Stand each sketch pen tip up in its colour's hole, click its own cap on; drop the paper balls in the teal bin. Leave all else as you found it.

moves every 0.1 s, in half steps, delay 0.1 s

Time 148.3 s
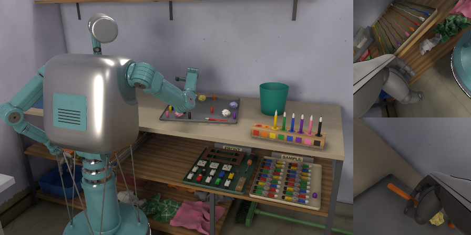C523 R511669736486599509515493599000t518535606i519555608m506544565e503646641 L330749658490597476462474411046t515484624i521423625m504423625e298640611

R556472415494506475500m500501499
R556474413494506475500
R556478413494506475500
R558480414492506472500
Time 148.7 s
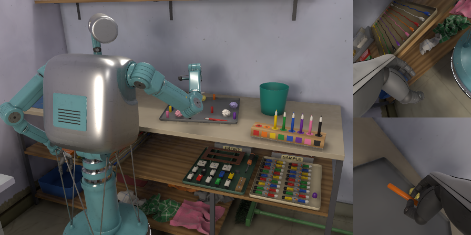C523 R523662718504600506517494598000t518535606i519555608m506545563e512646627 L330749658490597476462475411046t515484624i521423625m504423625e298640611

R558480414491506472500
R558480414491506472500
R556482415491508470500
R556482415491508470500
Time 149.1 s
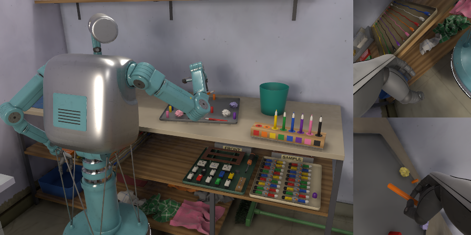C523 R536658699525597499521495598000t518535606i519555608m506545563e519643611 L330749658490597476462475411046t515484624i521423625m504423625e298640611

R558482414491506470500
R558484414491506472500e514472420
R556486415491508472500
R554486421491506472500
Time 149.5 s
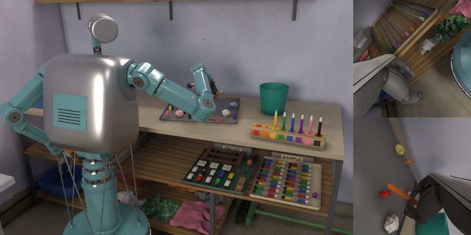C523 R549654680546588492525496597000t518535606i519555608m506545563e523638593 L330749658490597477462475411046t515484624i521423625m504423625e298640611

R551486424490506473500
R547488429490506473500
R549488430490506473500
R553486425490506473500
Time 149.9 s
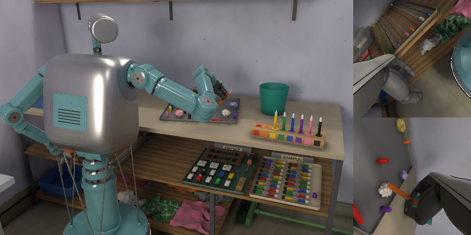C523 R562650661565574483529497596000t518535606i519555608m506545563e522631575 L330749658490597476462475411046t515484624i521423625m504423625e298640611

R555486419490506473500
R558488414488508473500
R559488412489508471500
R559488412489506471500
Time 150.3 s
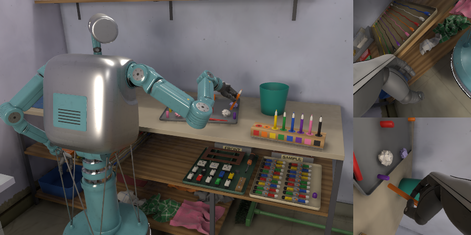C523 R573647646576561476532498595000t518535606i519555608m506545563e516633566 L330749658490597477462475411046t515484624i521423625m504423625e298640611

R561488413488506473500
R560488415487506475500
R560490415489506475500
R558494416489504475500
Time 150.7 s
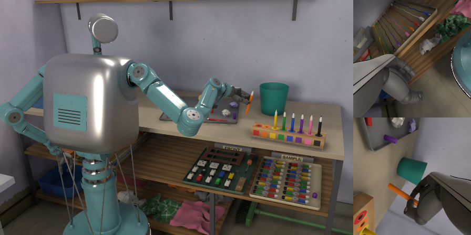C523 R587643626585542468536499593000t518535606i519555608m506545563e507637557 L330749658490597476462475411046t515484624i521423625m504423625e298640611

R554500421491504478500
R548506432491504482500
R536516449494502487500
R520530471497502491500
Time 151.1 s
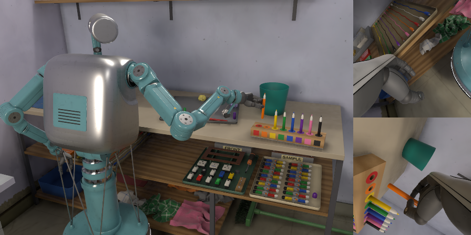C523 R599642609589526463538500592000t518535606i519555608m506545563e500638551 L330749658490597476462475411046t515484624i521423625m504423625e298640611

R508530488
hold
R500502500
hold
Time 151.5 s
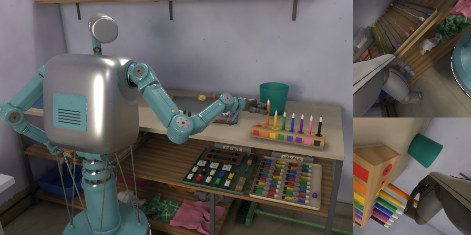C523 R601647605590522462539500592000t518535606i519555608m506545563e497642552 L330749658490597476462474411046t515484624i521423625m504423625e298640611

hold
R500502500
R500506500498500499500
R500510500497500501500
R500510500
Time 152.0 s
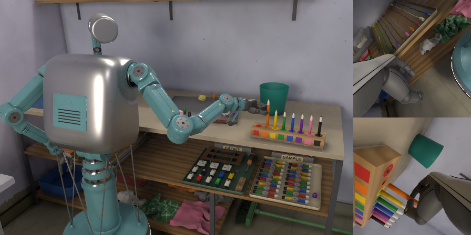C523 R601648605590521462539501592000t518535606i519555608m506545563e497642552 L330749658490597476462474411046t515484624i521423625m504423625e298640611

R500510500
R500508500
R500508500
R500508500
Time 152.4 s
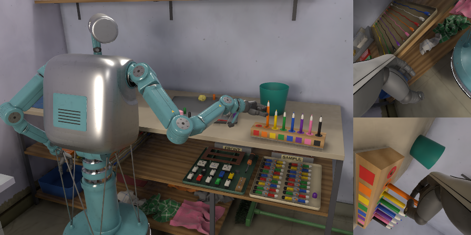C523 R601650605590522462539501592000t518535606i519555608m506545563e497643553 L330749658490597476462474411046t515484624i521423625m504423625e298640611

R500506500
R500506500
R501510498
R500500500
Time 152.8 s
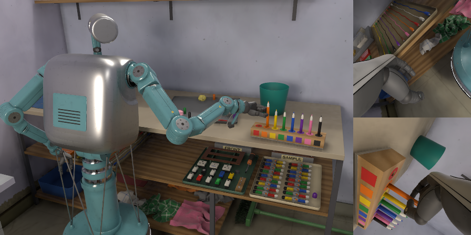C523 R601651605590521462539501592000t518535606i519555608m506545563e497643553 L330749658490597476462475411046t515484624i521423625m504423625e298640611

hold
hold
hold
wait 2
R501496498
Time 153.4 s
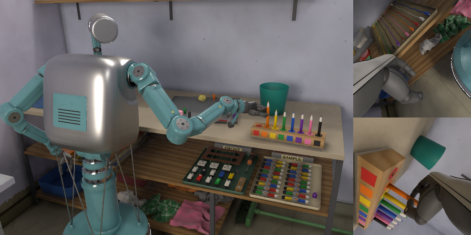C523 R601650605590522462539501592000t518535606i519555608m506545563e497643553 L330749658490597476462475411046t515484624i521423625m504423625e298640611

R501492498
R500490500
R500492500
R500494500
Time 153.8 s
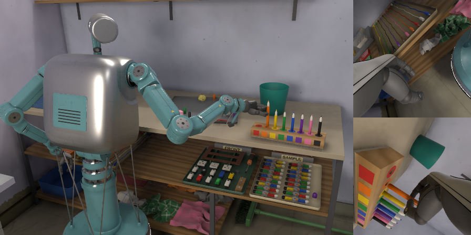C523 R601649605590522462539501592000t518535606i519555608m506545563e497642552 L330749658490597476462474411046t515484624i521423625m504423625e298640611

Rt501513493i503486490
hold
hold
R498500499
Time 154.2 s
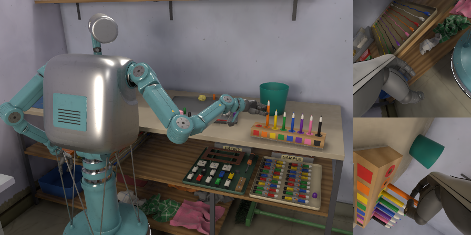C523 R601648605590522462539501592000t518535606i519555608m506545563e497642552 L330749658490597476462474411046t515484624i521423625m504423625e298640611

R496502501502500501500
R496504501
R498506499
R500506500
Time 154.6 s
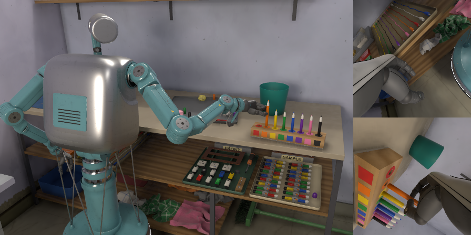C523 R601649605590522462539500592000t518535606i519555608m506545563e496642552 L330749658490597476462474411046t515484624i521423625m504423625e298640611

R500508500
R500508500
R500508500
R500506500
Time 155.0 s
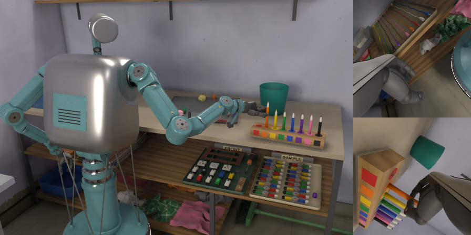C523 R601650605590522462539500592000t518535606i519555608m506545563e496643552 L330749658490597476462475411046t515484624i521423625m504423625e298640611

R500500500
hold
hold
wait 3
R500496500
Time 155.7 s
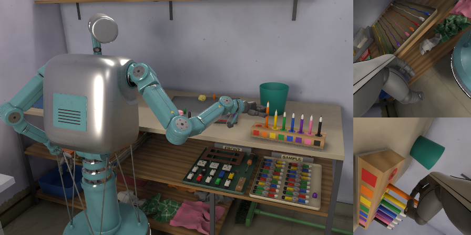C523 R601650605590522462539500592000t518535606i519555608m506545563e496643553 L330749658490597476462474411046t515484624i521423625m504423625e298640611

R500490500
R500488500
R500492500
hold
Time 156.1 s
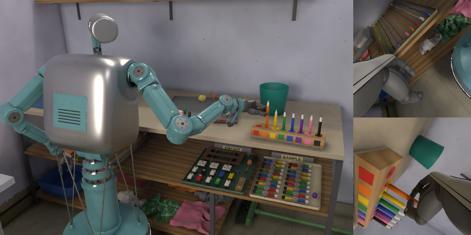C523 R601649605590522462539500592000t518535606i519555608m506545563e497642552 L330749658490597476462474411046t515484624i521423625m504423625e298640611

hold
hold
R503500499
R506500500
R508502501503500499500
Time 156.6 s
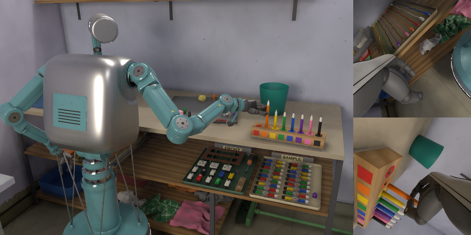C523 R601648605590522462539501592000t518535606i519555608m506545563e497642552 L330749658490597476462474411046t515484624i521423625m504423625e298640611

R504506501
R500508500
R500508500
R500508500
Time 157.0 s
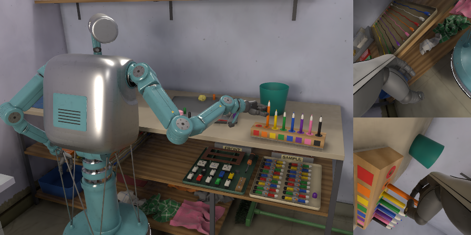C523 R602650605590522462539499592000t518535606i519555608m506545563e497643553 L330749658490597476462474411046t515484624i521423625m504423625e298640611

R500506500
R500506500
R500506500
R500506500
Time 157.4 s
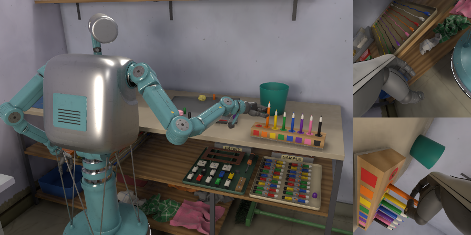C523 R602651605590522462539499592000t518535606i519555608m506545563e496644553 L330749658490597476462474411046t515484624i521423625m504423625e298640611

hold
hold
hold
R500508500
R500518500
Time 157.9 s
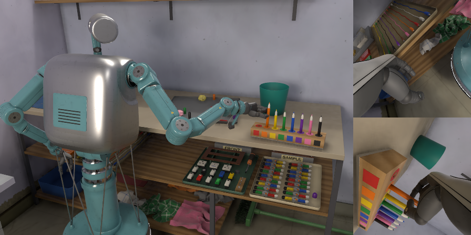C523 R602652605590522462539499592000t518535606i519555608m506545563e496644554 L330749658490597476462475411046t515484624i521423625m504423625e298640611

R500526500
R500528500t501510496i502489493
R500522500t500503499i500496498
R500516500t500499500i500501500
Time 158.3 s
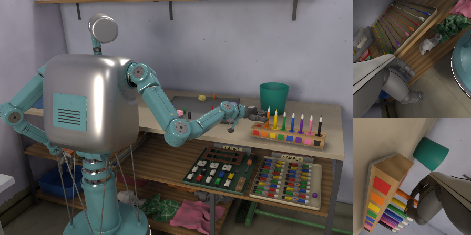C523 R602657605590522462539499592000t517535606i519555608m506545563e494647555 L330749658490597476462474411046t515484624i521423625m504423625e298640611

Rt500499500
Rt500498500i500502500
Rt500497500i500502499
Rt500496500i500504500
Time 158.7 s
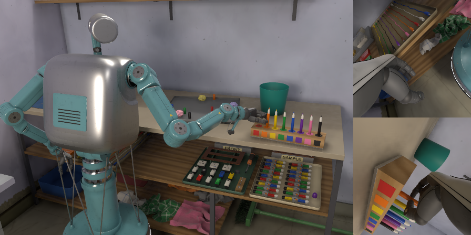C523 R602658605590522462539499592003t517533606i519557608m506545563e494648556 L330749658490597476462474411046t515484624i521423625m504423625e298640611

Ri500503500
Rt501500500i500504500m500499504
Rt500502500m500499506
Rt500502500i499501500m500500506
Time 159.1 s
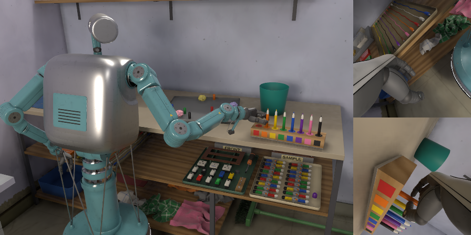C523 R602658605590522462539499592008t518530606i519561608m506544565e494648556 L330749658490597476462474411046t515484624i521423625m504423625e298640611

Rm500500506
Rm500500505
R497498501t500498500i500502499m500499504
R485490508499500502500t500497500i500503499m500500502
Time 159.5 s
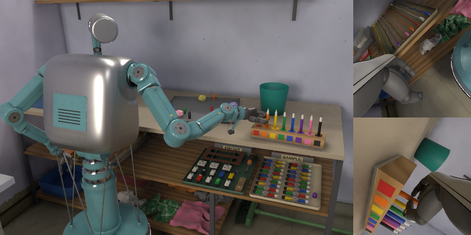C523 R602658605590522462539499592006t517532606i518562608m506544572e494648556 L330749658490597476462474411046t515484624i521423625m504423625e298640611

R468478515501500504500i500503500m500500502
R456464525504500512500
R448460535507502523500
R446468543509502530500
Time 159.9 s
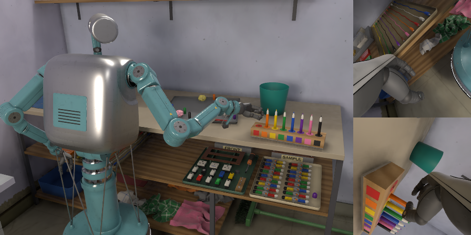C523 R594653609588529463539500592011t517529606i518565608m506543574e494646553 L330749658490597476462475411046t515484624i521423625m504423625e298640611

R444482549509502535500
R446494549509502535500
R448500548509502535500
R451504547510502533500
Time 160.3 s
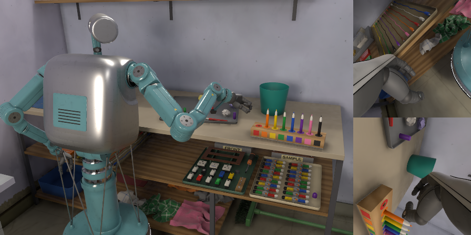C523 R582651620577552464540503592011t518529606i518565608m506543574e501640554 L330749658490597476462474411046t515484624i521423625m504423625e298640611

R453506545510504533500
R456506544509504535500
R456508544509504535500e535484527
R456508544510504533500
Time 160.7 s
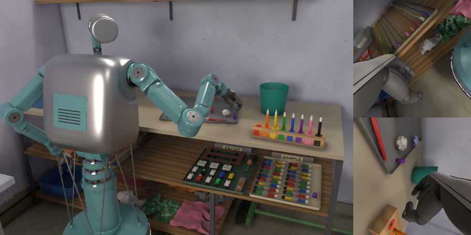C523 R571653630561572467541507591011t518529606i518565608m506543574e508639560 L330749658490597476462474411046t515484624i521423625m504423625e298640611

R456508544510504533500
R456510544511504535500
R456510544512504534500
R454512544510504533500
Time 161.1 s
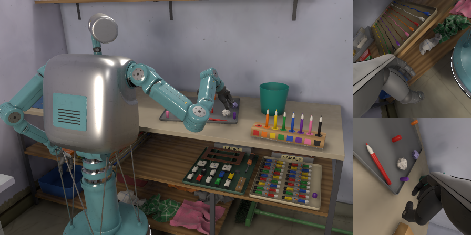C523 R560655639540587472542510590011t518529606i518565608m506543574e514636566 L330749658490597476462474411046t515484624i521423625m504423625e298640611

R453514545510506533500
R452516547510506533500
R453520545511506531500
R461528540509504528500
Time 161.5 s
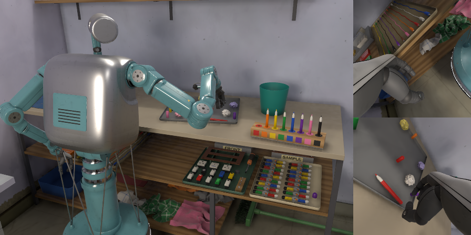C523 R549659649516596477542514589011t518529606i518565608m506543574e519635572 L330749658490597476462474411046t515484624i521423625m504423625e298640611

R470534532509504524500
R481538519507504517500
R491536508505502510500
R497524501
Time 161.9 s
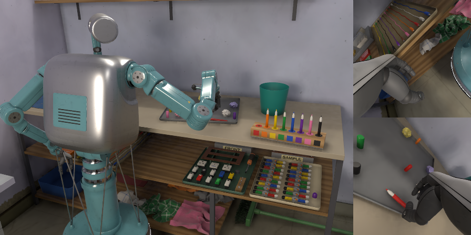C523 R543667656500598483543516589011t518529606i518565608m506543574e517640576 L330749658490597476462474411046t515484624i521423625m504423625e298640611

hold
hold
hold
R500516500
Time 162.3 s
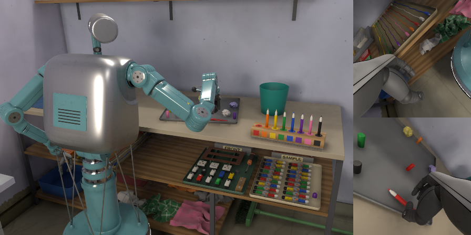C523 R543668655500599483543515589011t518529606i518565608m506543574e517640576 L330749658490597476462474411046t515484624i521423625m504423625e298640611

R498532499
R498536499
R500532500500498500500
R503520505
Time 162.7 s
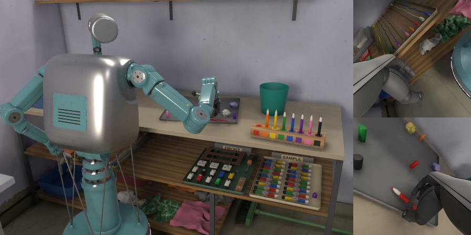C523 R543674655500599483542516589011t518529606i518565608m506543574e515642575 L330749658490597476462474411046t515484624i521423625m504423625e298640611

R505510510503500499500
R506506513508500496500
R506506513509500497500
R503506509508500496500
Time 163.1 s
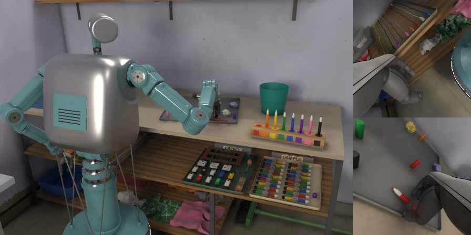C523 R544677658501599486542512590011t517529606i518565608m506543574e514644576 L330749658490597476462475411046t515484624i521423625m504423625e298640611

R504508508508500496500
R503508503505500497500
Rt500499501i500497500
Ri500495500
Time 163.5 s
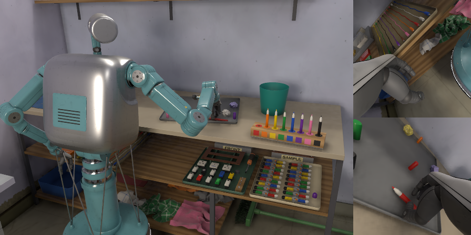C523 R544677659504600491542507590011t517529605i518565608m506543574e512645575 L330749658490597477462475411046t515484624i521423625m504423625e298640611

Ri500495500
R500508500i501495500
Ri501495500
Ri501495500
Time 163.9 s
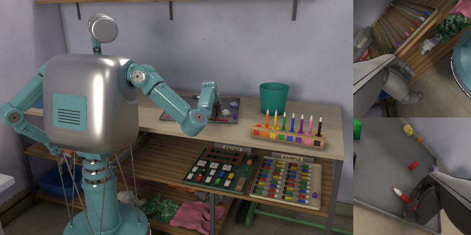C523 R544677659504600491542507590008t517529605i518559608m506543574e512645575 L330749658490597477462475411046t515484624i521423625m504423625e298640611

Ri500495500
Ri500495500
Rt500500501i500499499
Rt501503500i501498498m500500498
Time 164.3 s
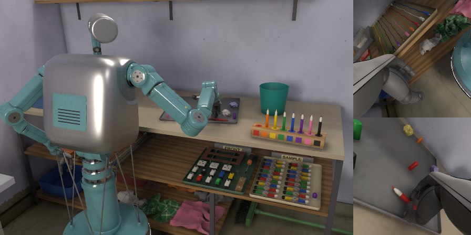C523 R544677659504600491542507590005t517529605i519554608m506543574e512645575 L330749658490597477462475411046t515484624i521423625m504423625e298640611

Rm500500497
hold
Rt500500501m500500498
hold
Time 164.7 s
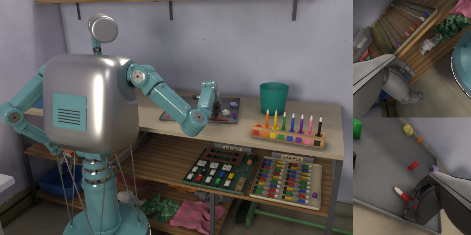C523 R544677659504600491542507590002t517531604i520553607m506544572e512645575 L330749658490597477462475411046t515484624i521423625m504423625e298640611

Rm500500499
hold
hold
R500502500
R500500500500500500500
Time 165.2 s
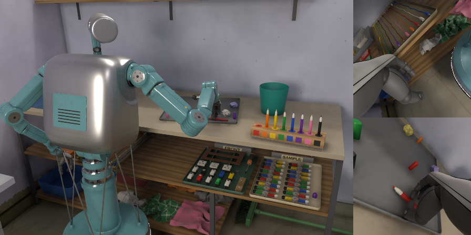C523 R544677659504600491542507590002t517531604i520553607m506544571e512645575 L330749658490597476462475411046t515484624i521423625m504423625e298640611

Rt501502501i500497499
R500500500
hold
Rt500502500i500497500
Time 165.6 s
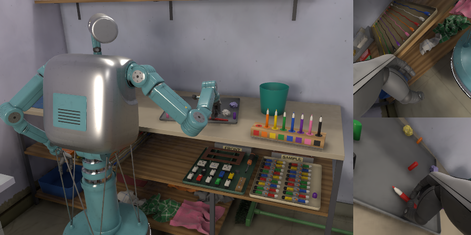C523 R544677659504600491542507590000t518533605i519551606m506543571e512645575 L330749658490597477462475411046t515484624i521423625m504423625e298640611

R501500498
R501480498
R503458499501504503500t500502500i501496499
R503448499507514511500t500503499
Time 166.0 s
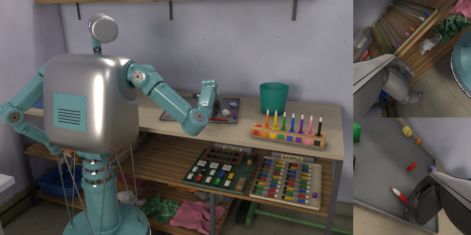C523 R545674659503600491543507590000t518534605i520549607m507543570e513645575 L330749658490597476462474411046t515484624i521423625m504423625e298640611

R505450497509522516500t500504499i500498499m500500499
R505460497509520516500t500505498i500498498
Rt500506498i500497498m500500498
R501496498
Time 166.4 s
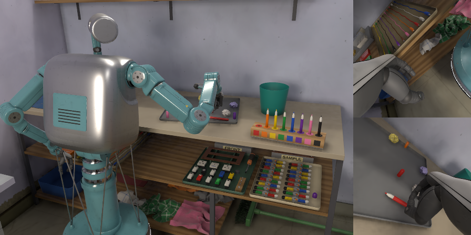C523 R545664659493600497554506584000t518537605i520548606m507543570e515643576 L330749658490597476462475411046t515484624i521423625m504423625e298640611

R500500500500500500500t501506498
Rt501503499i501498499m500500497
R500500500t500501500i500501500m500500498
R504498501499496496500t500498500i499504500
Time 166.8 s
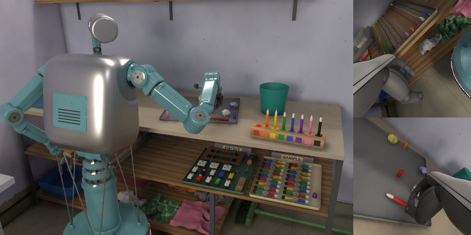C523 R545664659492600498554506584000t518538605i520548607m507544567e515643577 L330749658490597476462474411046t515484624i521423625m504423625e298640611

R509496505499490491500t500494502i499510501m500500504
R508504507500486487500t500492501i498514501m500500503
R503516503501486485500t500493501i498513501
R499524502500488487500m500500505
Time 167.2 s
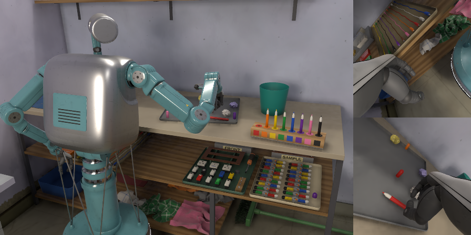C523 R547665660500600497547503588006t517531606i518560608m507543570e515643576 L330749658490597476462474411046t515484624i521423625m504423625e298640611

R498524499499490489500t500498500
R500516500500494494500
hold
R500502500
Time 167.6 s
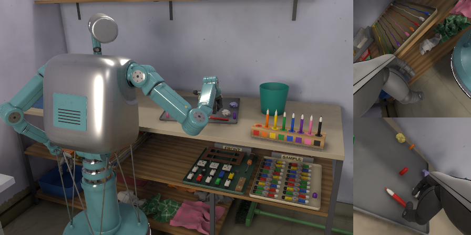C523 R547668660506600497542500591011t517529606i517566608m507543574e513644574 L330749658490597476462475411046t515484624i521423625m504423625e298640611

hold
hold
R500512500
R500526500500498500500
R498534499
